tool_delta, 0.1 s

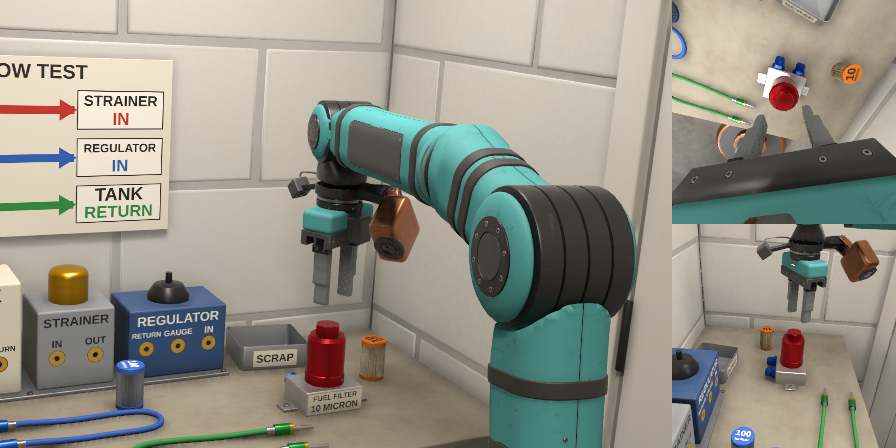R 24 410 1385, 0 100 0, 54 0 84, 50. Camera 580, 2 22 98, 100 -7 0

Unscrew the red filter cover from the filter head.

R504500518500500500499
